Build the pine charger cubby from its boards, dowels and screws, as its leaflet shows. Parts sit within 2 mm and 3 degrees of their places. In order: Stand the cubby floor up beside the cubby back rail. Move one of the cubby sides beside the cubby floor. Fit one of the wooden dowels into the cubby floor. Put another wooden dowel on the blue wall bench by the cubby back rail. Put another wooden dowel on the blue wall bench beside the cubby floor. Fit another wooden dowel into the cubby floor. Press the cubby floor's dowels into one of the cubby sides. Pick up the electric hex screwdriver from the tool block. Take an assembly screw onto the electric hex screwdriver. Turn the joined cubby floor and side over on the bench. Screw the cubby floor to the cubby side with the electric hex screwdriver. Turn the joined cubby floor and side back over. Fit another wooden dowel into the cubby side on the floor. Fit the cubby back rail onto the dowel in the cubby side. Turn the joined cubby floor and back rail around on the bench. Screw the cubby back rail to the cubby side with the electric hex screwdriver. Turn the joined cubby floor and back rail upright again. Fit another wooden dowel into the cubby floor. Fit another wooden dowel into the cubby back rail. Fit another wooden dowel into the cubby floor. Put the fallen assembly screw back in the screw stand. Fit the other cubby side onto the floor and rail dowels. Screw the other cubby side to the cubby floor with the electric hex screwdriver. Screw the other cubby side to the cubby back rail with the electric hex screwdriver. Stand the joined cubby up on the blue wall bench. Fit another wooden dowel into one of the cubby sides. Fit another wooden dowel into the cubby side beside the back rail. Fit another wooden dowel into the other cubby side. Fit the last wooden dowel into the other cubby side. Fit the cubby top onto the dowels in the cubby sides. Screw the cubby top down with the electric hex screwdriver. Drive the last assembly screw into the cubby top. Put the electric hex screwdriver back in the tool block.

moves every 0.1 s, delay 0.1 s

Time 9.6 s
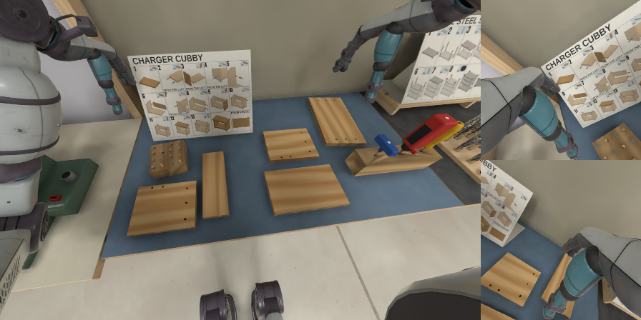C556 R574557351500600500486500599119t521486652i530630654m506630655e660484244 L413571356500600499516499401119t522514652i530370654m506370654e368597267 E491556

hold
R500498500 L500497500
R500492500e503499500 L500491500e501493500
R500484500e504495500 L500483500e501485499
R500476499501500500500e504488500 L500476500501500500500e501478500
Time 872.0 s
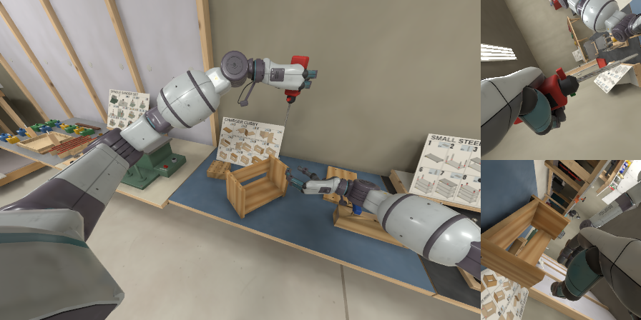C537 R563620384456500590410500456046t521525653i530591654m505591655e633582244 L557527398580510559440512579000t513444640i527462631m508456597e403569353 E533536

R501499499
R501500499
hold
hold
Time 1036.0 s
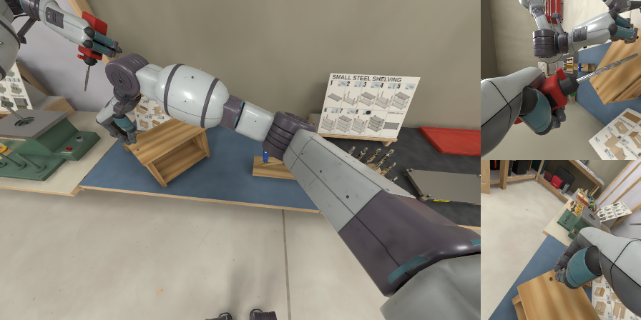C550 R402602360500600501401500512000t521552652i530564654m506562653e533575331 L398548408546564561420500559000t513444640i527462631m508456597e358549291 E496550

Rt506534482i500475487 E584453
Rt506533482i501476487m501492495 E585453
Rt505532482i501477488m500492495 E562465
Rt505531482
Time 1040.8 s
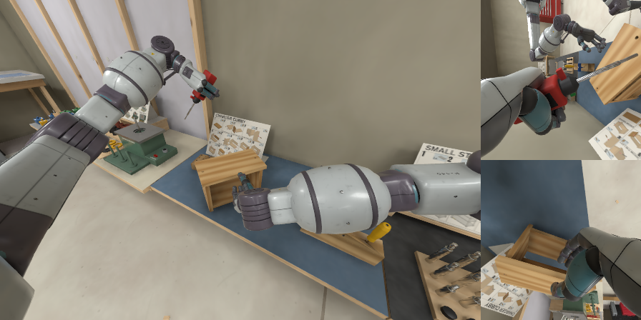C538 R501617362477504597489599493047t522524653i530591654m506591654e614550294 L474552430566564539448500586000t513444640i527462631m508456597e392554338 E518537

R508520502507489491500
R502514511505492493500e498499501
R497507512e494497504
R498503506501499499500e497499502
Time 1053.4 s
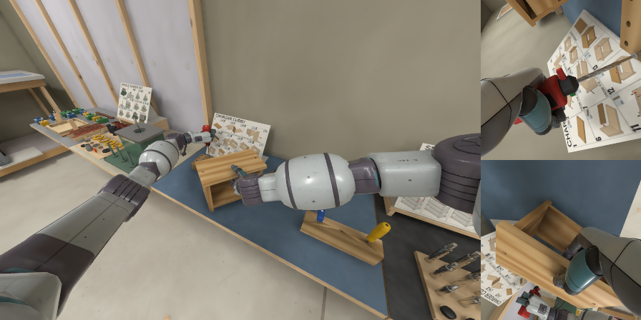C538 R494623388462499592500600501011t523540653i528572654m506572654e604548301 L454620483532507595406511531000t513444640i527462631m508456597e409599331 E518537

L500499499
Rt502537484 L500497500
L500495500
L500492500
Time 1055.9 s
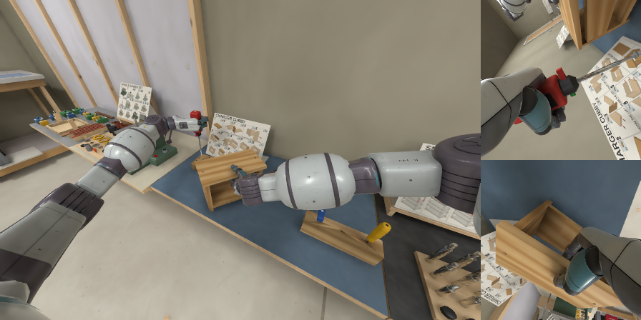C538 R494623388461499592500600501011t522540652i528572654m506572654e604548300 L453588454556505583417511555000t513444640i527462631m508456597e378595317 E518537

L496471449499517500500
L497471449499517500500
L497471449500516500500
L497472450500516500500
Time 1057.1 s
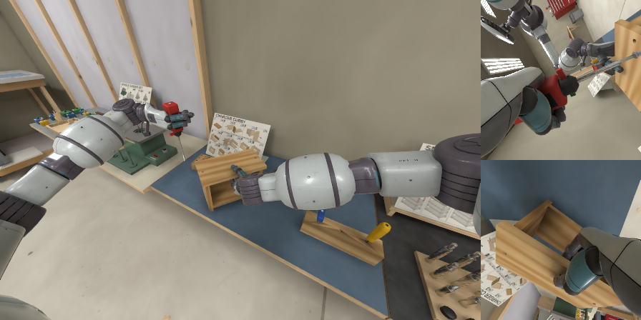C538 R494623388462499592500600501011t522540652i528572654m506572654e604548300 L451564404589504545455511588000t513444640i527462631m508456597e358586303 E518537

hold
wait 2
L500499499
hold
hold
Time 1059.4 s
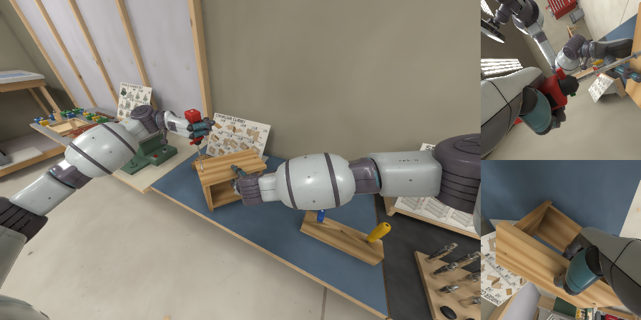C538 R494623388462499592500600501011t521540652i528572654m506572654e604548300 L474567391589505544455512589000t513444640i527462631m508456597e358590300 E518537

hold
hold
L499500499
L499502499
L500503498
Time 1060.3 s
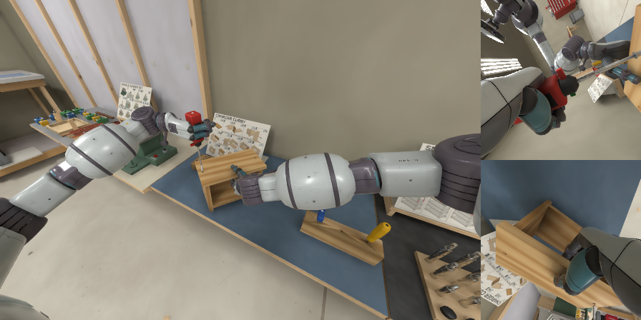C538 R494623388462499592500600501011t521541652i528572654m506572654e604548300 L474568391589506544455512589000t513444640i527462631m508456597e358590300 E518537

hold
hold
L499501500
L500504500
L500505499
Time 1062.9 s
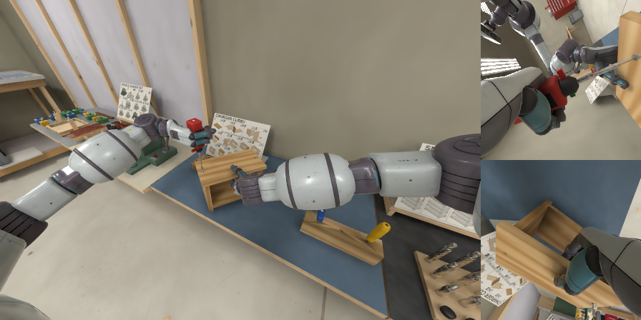C538 R494623388462499592500600501011t521541652i528572654m506573654e604548301 L474575391589507545455512588000t513444640i527462631m508456597e357592299 E518537

hold
L498504498500501498500
L497504497501501498500
Rt495536484i501475489
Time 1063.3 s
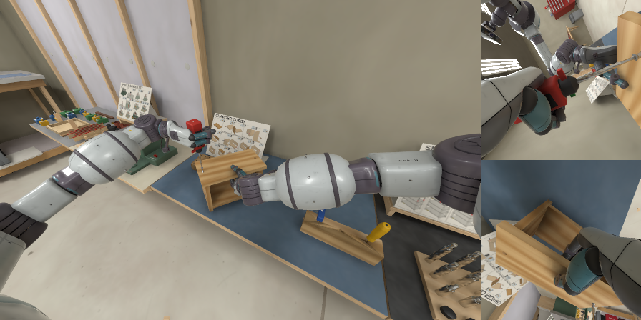C538 R494623388462499592500600501011t521541652i528572654m506573654e604548301 L473576391589505545455512588000t513444640i527462631m508456597e357593298 E518537

hold
L500504499499501499500
Ri505473487
hold
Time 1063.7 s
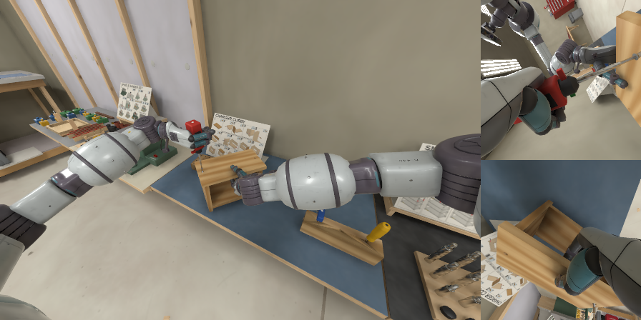C538 R494623388462499592500600501011t518541652i524572654m506573654e604548300 L473576390589504545455512588000t513444640i527462631m508456597e357593297 E518537

hold
Ri503474488 L500503499
hold
hold
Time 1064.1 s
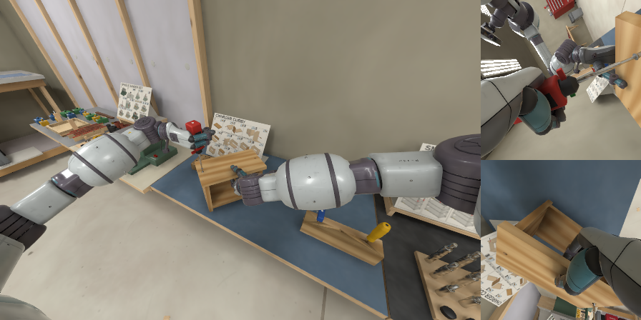C538 R494623388462499592499600501011t518541652i525572654m506573654e604548300 L473577390589504545454512588000t513444640i527462631m508456597e357594297 E518537

Ri505473488 L499502499
L499502499
hold
L500502499
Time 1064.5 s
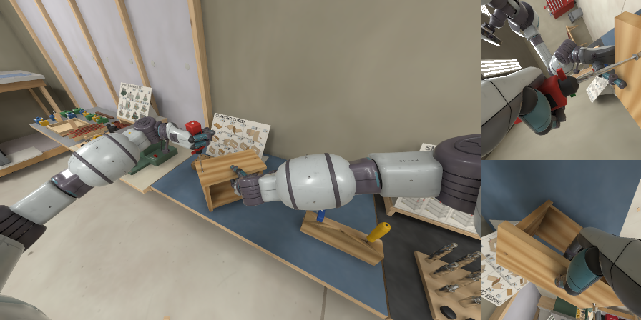C538 R494623388462499592500600501011t518541652i525572654m506573654e604548300 L473577390589504545454512588000t513444640i527462631m508456597e357594297 E518537

hold
hold
L499502499
hold
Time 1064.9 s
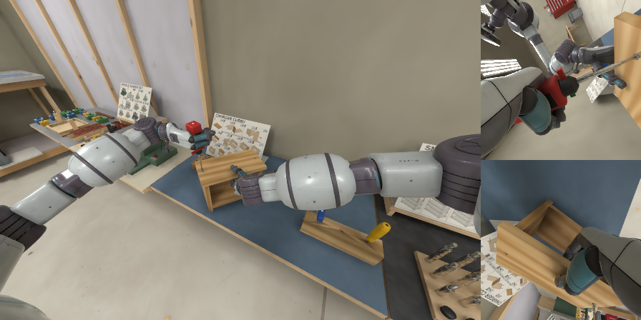C538 R494623388462499592499600501011t518541652i526572654m506573654e604548300 L473577390589504545454512588000t513444640i527462631m508456597e357594297 E518537

hold
L500502500
hold
hold
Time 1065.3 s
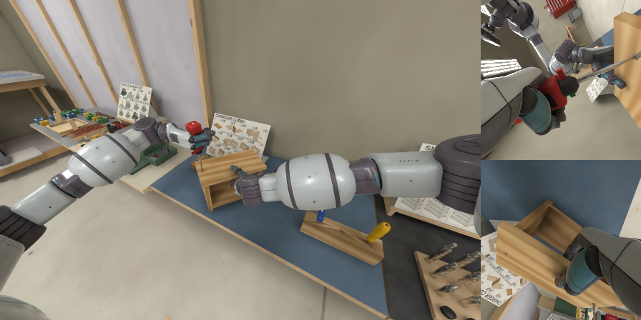C538 R494623388462499592499600501011t518541652i526572654m506573654e604548300 L473577391589504546454512588000t513444640i527462631m508456597e357594297 E518537

hold
hold
L500504499
L501507500499502501500
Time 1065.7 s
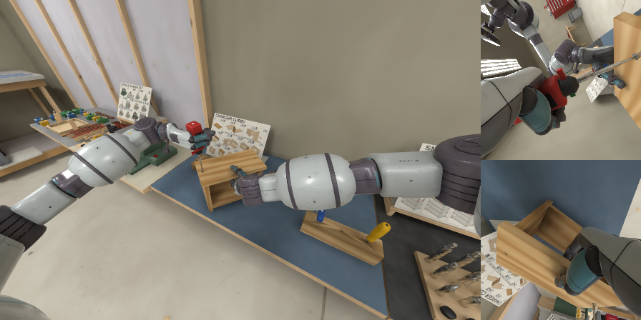C538 R494623388462499592499600501011t518541652i526572654m506573654e604548300 L473577391589504546454512588000t513444640i527462631m508456597e357594297 E518537

hold
L500507500
hold
Rt499536484m501488494
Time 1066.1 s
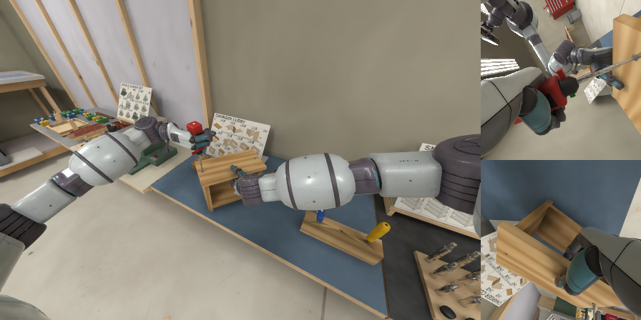C538 R494623388462499592499600501011t518541652i526572654m506573654e604548301 L473578391589507545454511588000t513444640i527462631m508456597e357593298 E518537

L499507500
hold
hold
hold
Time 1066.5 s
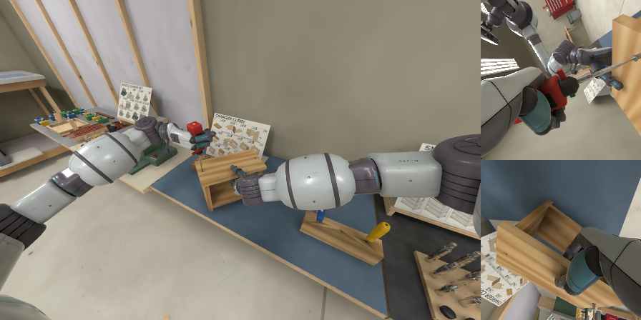C538 R494623388462499592499600501011t519541652i526572654m506573654e604548301 L474578391589507546454511588000t512444640i527462631m508456597e357593298 E518537

L499506499
L499506499
L499506500
L499506500
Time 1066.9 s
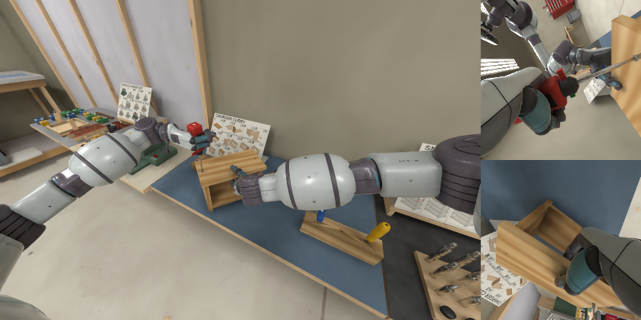C538 R494623388462499592499600501011t518541652i526572654m506573654e604548301 L473579391589507546454511588000t512444640i527462631m508456597e357593298 E518537

L499506500
hold
L499507500
hold
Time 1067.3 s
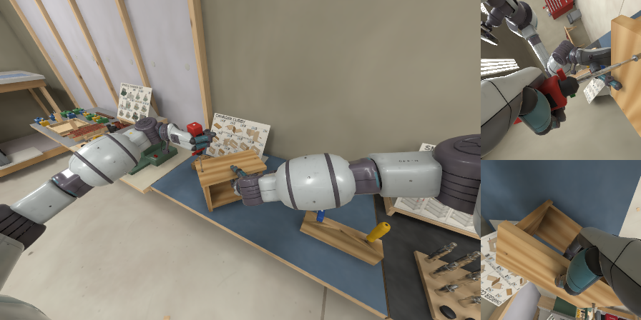C538 R494623388462499592499600501011t518541652i526572654m506573654e604548301 L473579391589507546454511588000t512444640i527462631m508456597e357593298 E518537

hold
L499507500
hold
hold
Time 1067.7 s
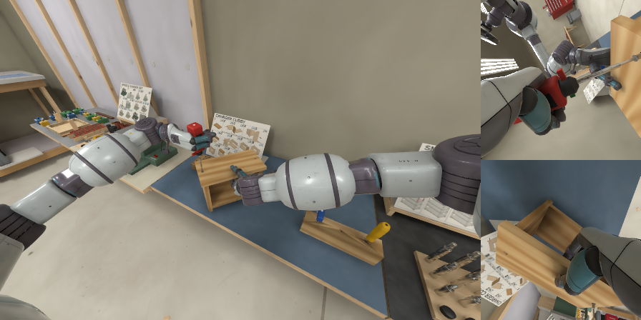C538 R494623388462499592499600501011t518541652i526572654m506573654e604548301 L473579391589507546454511588000t512444640i527462631m508456597e357593298 E518537

hold
L497505499499502496500
L495505499
L496505499500502496500
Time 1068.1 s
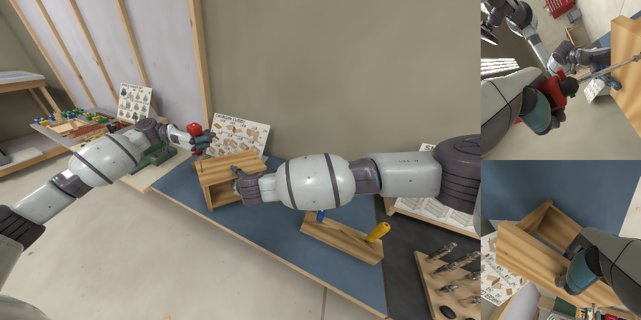C538 R494623388462499592499600501011t518541652i526572654m506573654e604548301 L473579391589506546454512588000t512444640i527462631m508456597e357593297 E518537

hold
hold
L499506500
hold
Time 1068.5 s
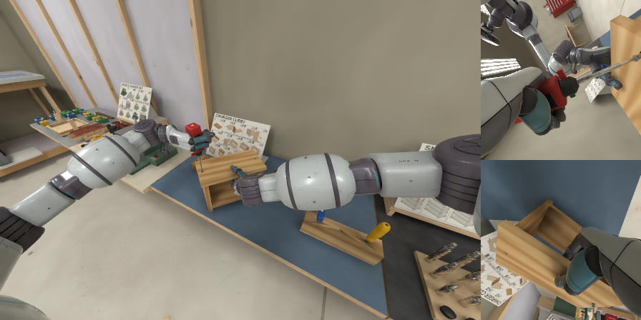C538 R494623388462499592499600501011t518541652i526572654m506573654e604548301 L472579391589504546454512588000t512444640i527462631m508456597e357594296 E518537

hold
hold
Rt500535484i503473488
hold
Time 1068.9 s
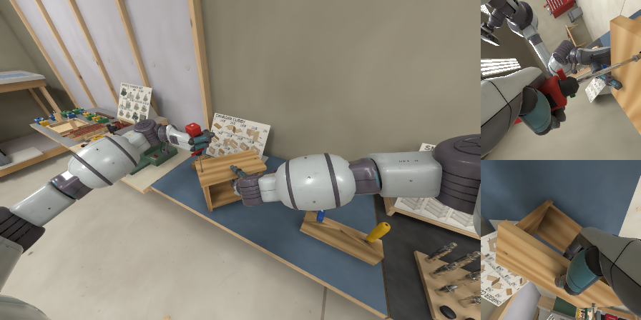C538 R494623388462499592499600501011t518541652i526572654m506573654e604548301 L472579391589504546454512588000t512444640i527462631m508456597e357594297 E518537

Ri502475489 L499506499
Rt500536484i497479491
Rt501536485i495482493 L500506500
hold
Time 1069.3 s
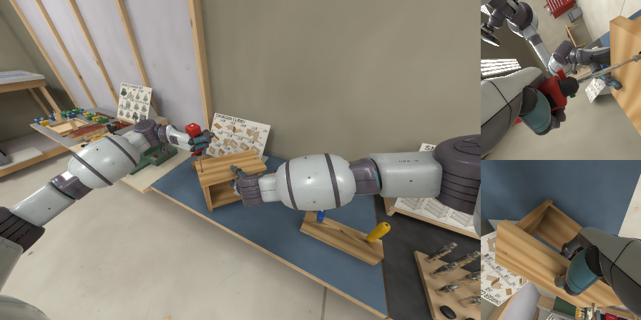C538 R494623388462499592499600500012t519541652i533572654m506573654e604548301 L472579391589504546454512588000t512444640i527462631m508456597e357594296 E518537

Ri498477490 L499507500
hold
hold
hold
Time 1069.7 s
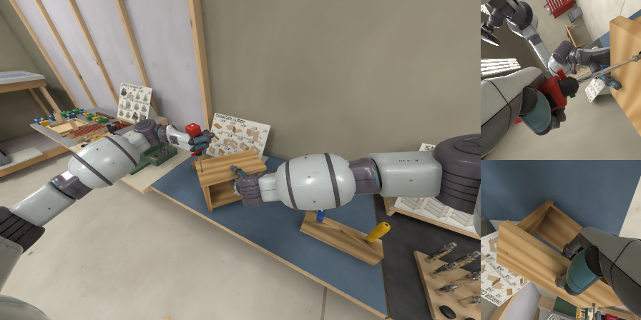C538 R494623388462499592500600501012t518541652i531573655m506573654e604548301 L472579391589505546454512588000t512444640i527462631m508456597e357594297 E518537

Rt504535485m500487494
hold
L497505500499503497500
Rt505535485m501488495 L496504500498502496500
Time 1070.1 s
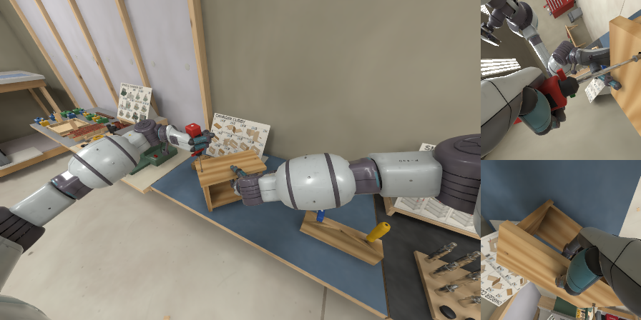C538 R494623388462499592499600501012t517541652i531573654m504573654e604548301 L472580391589505546454512588000t512444640i527462631m508456597e357594297 E518537

hold
L499505499500502499500
L503506498500502502500
L505507498500502503500
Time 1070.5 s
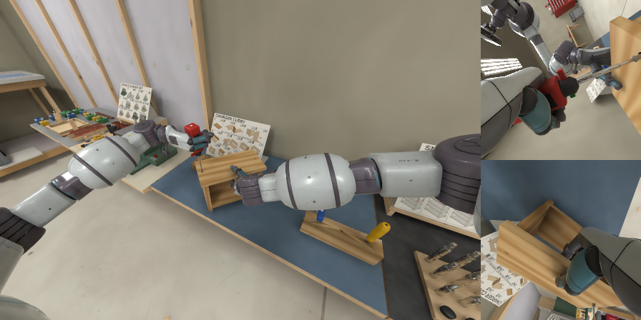C538 R494623388462499592500600501012t518541652i531573654m504573654e604548301 L472579391589504546454513588000t512444640i527462631m508456597e357595296 E518537

hold
Rt506535485i498476490
L497505500499502497500
L496505500499502496500
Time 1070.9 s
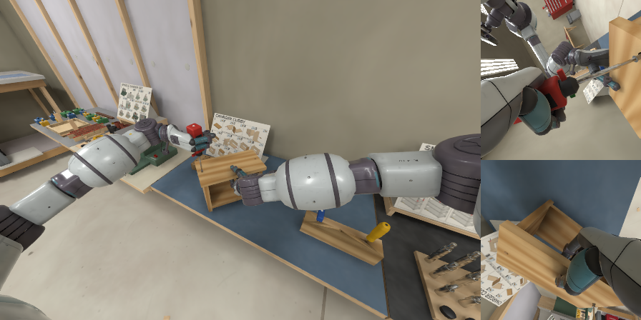C538 R494623388462499592500600501012t518541652i531573655m504573654e604548301 L473580391589507546454511588000t512444640i527462631m508456597e356593297 E518537

hold
Rt507535485 L498505500
L497505500499502497500
L496505500498502496500
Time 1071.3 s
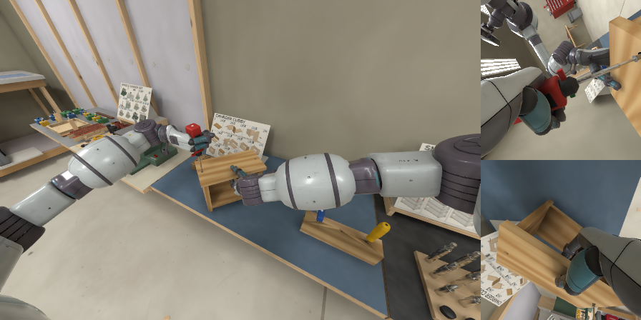C538 R494623388462499592500600501012t518541652i531573655m504573654e604548301 L472580391589505546454512588000t512444640i527462631m508456597e357594297 E518537

hold
L500506499
Rt508536485 L504506498501503501500
L505507498501502503500
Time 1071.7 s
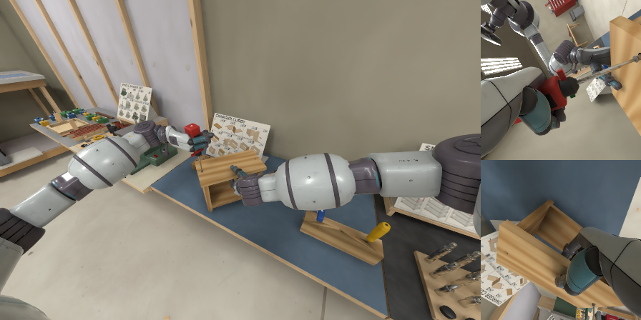C538 R494623388462499592500600501012t518541652i532573655m504573654e604548301 L472580391589504546454513588000t512444640i527462631m508456597e357595296 E518537

hold
L500506499499502500500
hold
hold
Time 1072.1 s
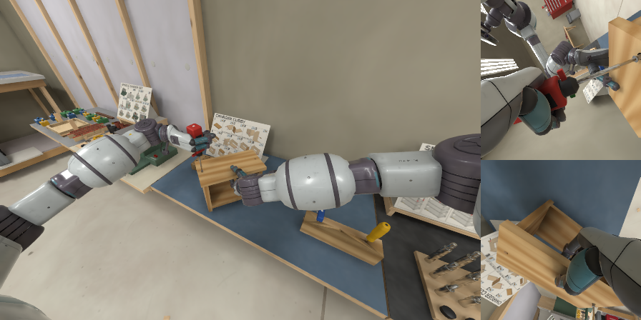C538 R494623388462499592500600501012t518541652i532573655m504573654e604548301 L473580391588507546453511588000t512444640i527462631m508456597e356593297 E518537

Rt509536485i497476489
hold
L496504501499502496500
Ri503473488 L493504501498502494500
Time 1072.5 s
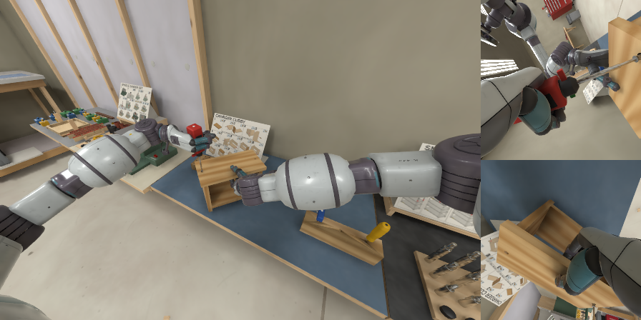C538 R494623388462499592500600501012t518541652i526573654m504573654e604548301 L473580390589507546454510588000t512444640i527462631m508456597e356593297 E518537

L493505501498501494500
hold
L502507499500502500500
L506508498501502503500
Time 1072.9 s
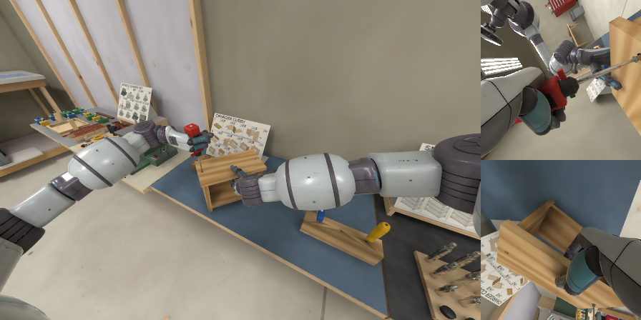C538 R494623388462499592500600501011t518541652i524573654m504573654e604548301 L471580391589504546454514588000t512444640i527462631m508456597e357595296 E518537

L505508498
L502508498
L498507499499503498500
L496507500499503496500
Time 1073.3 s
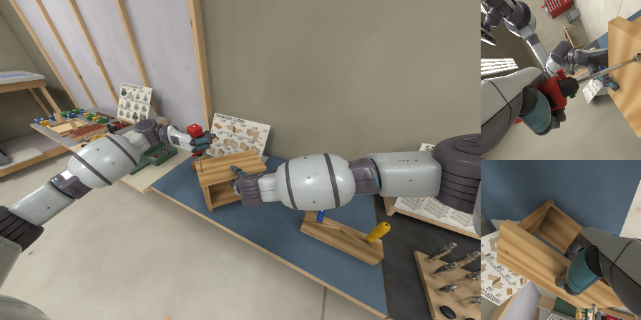C538 R494623388462499592500600501011t518541652i524573654m504573654e604548301 L473580390588507546453510588000t512444640i527462631m508456597e356593297 E518537

L496507501
hold
L498508501499502496500
L496508501499502495500
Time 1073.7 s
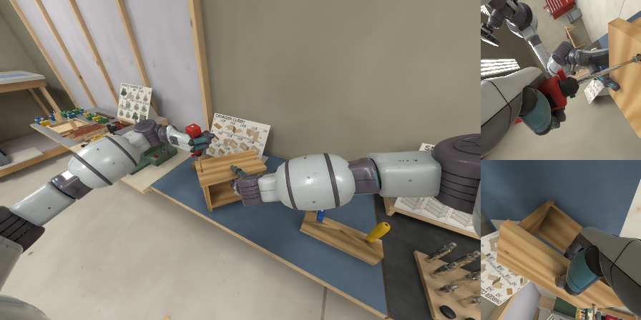C538 R494623388462499592500600501011t518541652i525573654m504573654e604548301 L472580391589506546454512588000t512444640i527462631m508456597e356594297 E518537

L497506500
L501503499500502499500
hold
L501502499
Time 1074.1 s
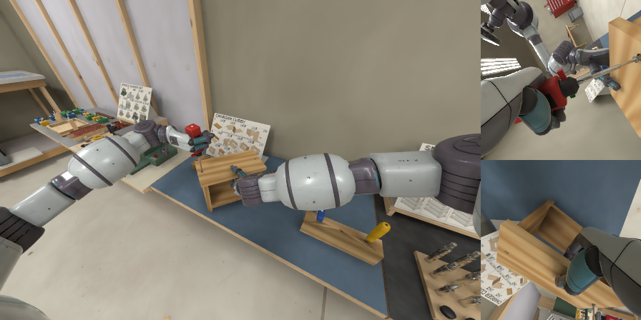C538 R494623388462499592500600501011t518541652i525573654m504573654e604548301 L472580391589505546454512588000t512444640i527462631m508456597e357594296 E518537

hold
hold
Rt509535485i504472487
hold
